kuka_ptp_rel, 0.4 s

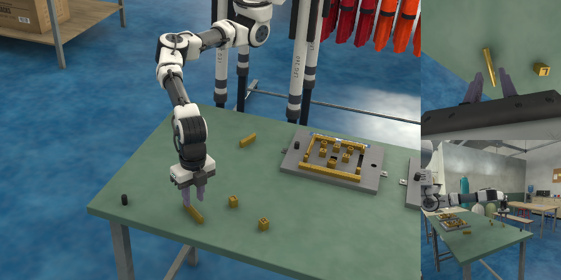R joints 27 96 -101 69 100 -82 -17, 870 68 60, 0 0 -100, -84 55 0, 32. Torso joints 669. Base. Camera 1741 478 927, -76 -31 -57, -39 92 1

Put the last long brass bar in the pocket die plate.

PTP_REL {A1 -0.28, A2 -0.38, A3 -0.13, A4 -0.71, A5 -0.19, A6 -0.05, A7 0.01}
